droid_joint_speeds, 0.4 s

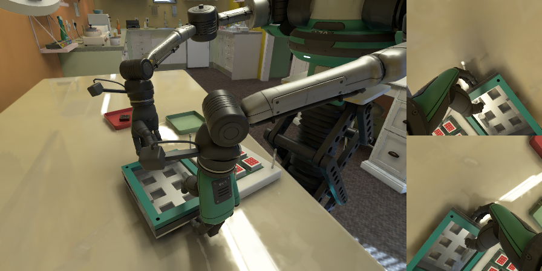R joints 84 23 -100 52 -80 68 -62, 609 -103 52, 1 73 -68, 0 -68 -73, 49, tips 15 15 125, 24 79 126, 6 79 125, -10 40 66, -22 39 60. L joints 84 19 -101 47 -78 70 -67, 612 97 51, -3 -72 -69, -2 -69 72, 48, tips 15 -15 124, 23 -78 125, 7 -79 125, -10 -40 66, -21 -39 59. Torso joints 306. Base. Camera 780 372 380, -51 -72 -47, -82 58 1

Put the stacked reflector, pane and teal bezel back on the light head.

[-0.02, 0.00, 0.00, -0.01, 0.00, -0.02, -0.01, 0.49, 0.000, 0.000, 0.000, 0.000, 0.000, 0.000, 0.000, 0.000, 0.000, 0.000, 0.000, 0.000, 0.000, 0.000, 0.000, -0.03, -0.03, 0.00, -0.05, 0.00, -0.01, -0.02, 0.49, 0.000, 0.000, 0.000, 0.000, 0.000, 0.000, 0.000, 0.000, 0.000, 0.000, 0.000, 0.000, 0.000, 0.000, 0.000, 0.000, 0.000, 0.000, 0.000]
